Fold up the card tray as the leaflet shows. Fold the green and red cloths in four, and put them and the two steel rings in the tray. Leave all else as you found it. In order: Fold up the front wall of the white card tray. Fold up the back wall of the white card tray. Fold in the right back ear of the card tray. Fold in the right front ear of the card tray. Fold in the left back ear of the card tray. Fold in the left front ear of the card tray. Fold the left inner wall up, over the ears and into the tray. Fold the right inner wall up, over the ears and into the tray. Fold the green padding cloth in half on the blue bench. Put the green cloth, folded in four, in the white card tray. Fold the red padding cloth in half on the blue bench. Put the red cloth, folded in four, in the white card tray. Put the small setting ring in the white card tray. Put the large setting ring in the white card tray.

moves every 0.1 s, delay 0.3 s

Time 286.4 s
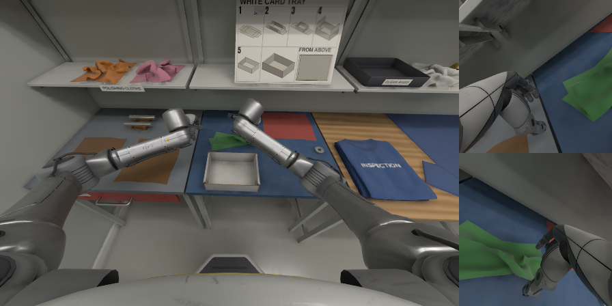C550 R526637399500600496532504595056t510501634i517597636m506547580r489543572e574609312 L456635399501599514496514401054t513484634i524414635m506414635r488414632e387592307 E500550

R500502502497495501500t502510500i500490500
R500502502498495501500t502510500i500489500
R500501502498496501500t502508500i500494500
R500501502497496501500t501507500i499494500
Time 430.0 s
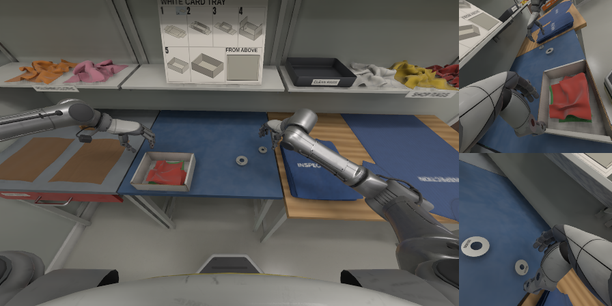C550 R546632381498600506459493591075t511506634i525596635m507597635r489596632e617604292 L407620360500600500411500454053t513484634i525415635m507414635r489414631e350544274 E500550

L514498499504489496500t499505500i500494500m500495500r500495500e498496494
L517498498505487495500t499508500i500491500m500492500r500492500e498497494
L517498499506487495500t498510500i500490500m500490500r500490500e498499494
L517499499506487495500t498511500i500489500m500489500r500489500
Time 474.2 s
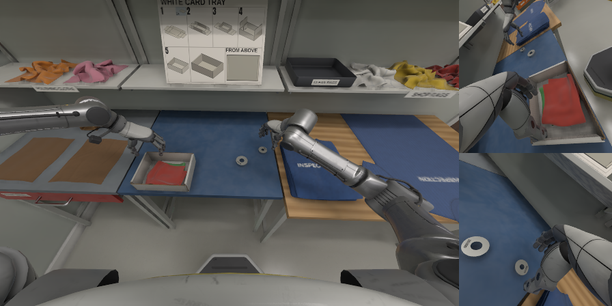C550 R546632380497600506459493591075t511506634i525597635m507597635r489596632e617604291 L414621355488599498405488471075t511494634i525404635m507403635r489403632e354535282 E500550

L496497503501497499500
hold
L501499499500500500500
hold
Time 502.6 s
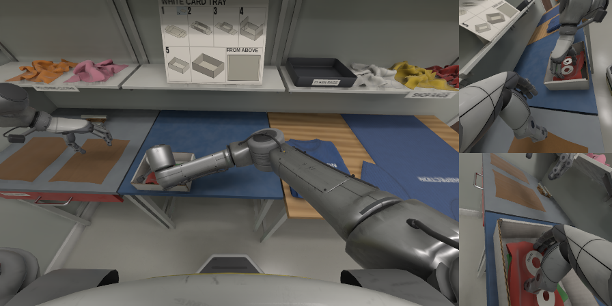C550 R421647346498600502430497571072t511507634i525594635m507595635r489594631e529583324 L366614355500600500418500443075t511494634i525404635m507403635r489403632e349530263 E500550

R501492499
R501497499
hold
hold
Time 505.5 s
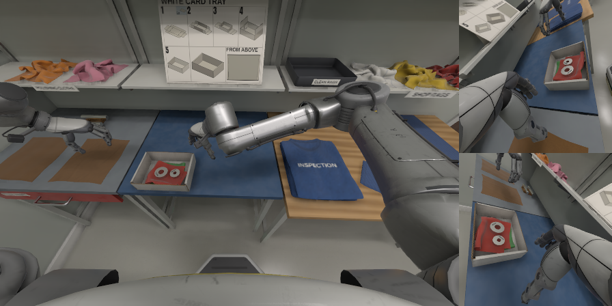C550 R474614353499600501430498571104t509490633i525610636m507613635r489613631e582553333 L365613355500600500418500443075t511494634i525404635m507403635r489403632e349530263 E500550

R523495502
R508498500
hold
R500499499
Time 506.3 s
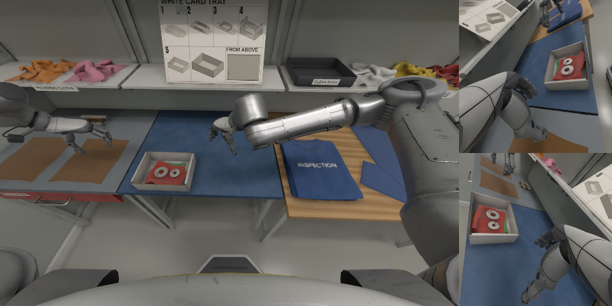C550 R492611355500600500430500571104t509490633i525610636m507613635r489613631e599549327 L365613355500600500418500443075t511494634i525404635m507403635r489403632e349530263 E500550

hold
hold
hold
hold
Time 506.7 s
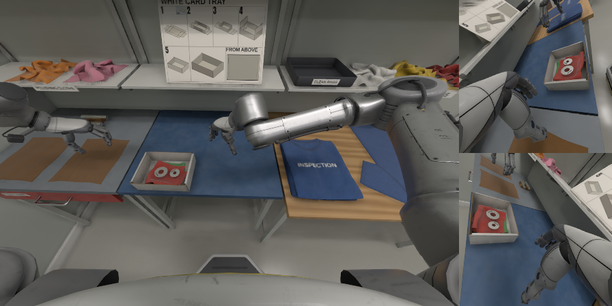C550 R492610355500600500430500571104t509490633i525610636m507613635r489613631e599548327 L365613355500600500418500443075t511494634i525404635m507403635r489403632e349530263 E500550

hold
hold
hold
hold
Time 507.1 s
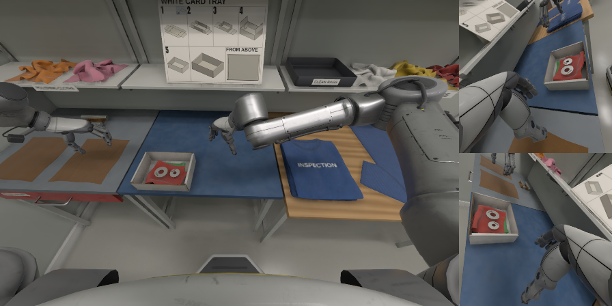C550 R492610355500600500430500571104t509490633i525610636m507613635r489613631e599548327 L365613355500600500418500443075t511494634i525404635m507403635r489403632e349530263 E500550

hold
hold
hold
hold
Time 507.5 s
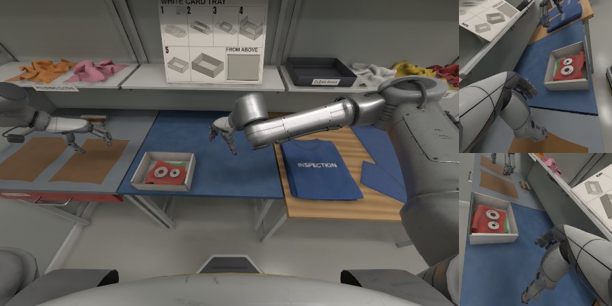C550 R492610355500600500430500571104t509490633i525610636m507613635r489613631e599548327 L365613355500600500418500443075t511494634i525404635m507403635r489403632e349530263 E500550

done
